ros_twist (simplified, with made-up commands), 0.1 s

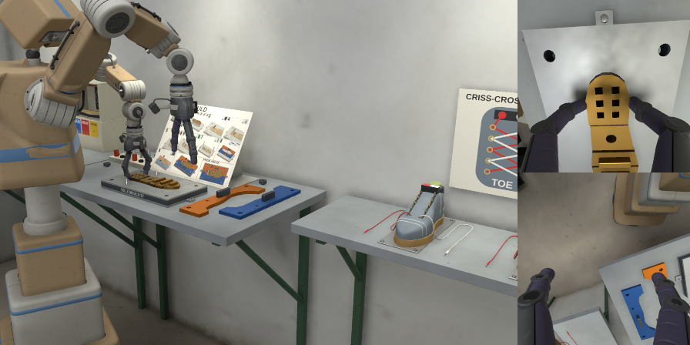R 327 -344 255, 0 0 -100, 0 100 0, 126, tips 0 -74 146, 0 74 147. L 347 215 45, -1 0 -100, 92 40 -1, 51, tips 0 40 146, 0 -28 146. Base. Camera -139 -1639 593, 45 85 -28, 88 -47 0

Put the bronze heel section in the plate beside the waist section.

right_twist: {linear: {x: 0.000, y: 0.000, z: 0.000}, angular: {x: 0.00, y: 0.00, z: 0.00}}
right_gripper: {position: 0.126}
right_thumb: {thumb_x: 0.000, thumb_y: 0.000, thumb_z: 0.000}
right_index: {index_x: 0.000, index_y: 0.000, index_z: 0.000}
left_twist: {linear: {x: 0.002, y: -0.002, z: -0.012}, angular: {x: 0.00, y: 0.00, z: 0.00}}
left_gripper: {position: 0.037}
left_thumb: {thumb_x: 0.000, thumb_y: 0.112, thumb_z: 0.030}
left_index: {index_x: 0.000, index_y: -0.149, index_z: 0.066}
cmd_vel: {linear: {x: 0.000, y: 0.000}, angular: {z: 0.00}}
